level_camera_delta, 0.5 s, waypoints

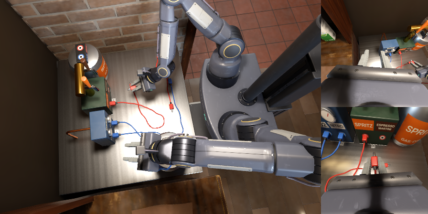R -140 1020 428, -71 69 -12, -27 -12 96, 19. L -111 734 77, -77 64 6, 8 0 100, 34. Base. Camera 1142, -1 95 30, 100 1 0

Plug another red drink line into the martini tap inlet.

R422547517487512503482 L500500500 B500500500
